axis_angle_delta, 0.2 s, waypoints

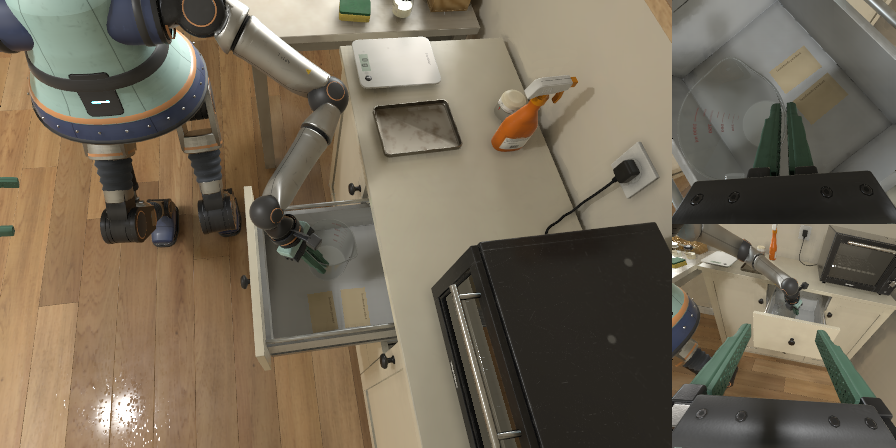R 418 -88 451, -7 94 -33, 99 10 6, 80. L 470 425 132, 26 49 -83, 83 -55 -7, 6. Camera 805 336 1104, -41 13 -90, 15 99 7

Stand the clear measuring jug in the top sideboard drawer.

right position: 0.0 0.0 0.0
left position: 0.0 0.0 -0.3; rotation: 0.36 0.84 -0.41 0.3; gripper: 0.0
